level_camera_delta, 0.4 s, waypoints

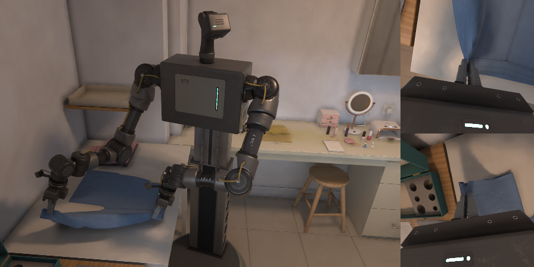R -581 888 1010, -32 94 -13, 2 15 99, 4. L -169 960 1077, -39 92 -10, 1 11 99, 6. Base. Camera 1062, 1 46 89, 100 -3 0

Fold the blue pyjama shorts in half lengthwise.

R501447570492501504496 L501472532494501502498 B500500500
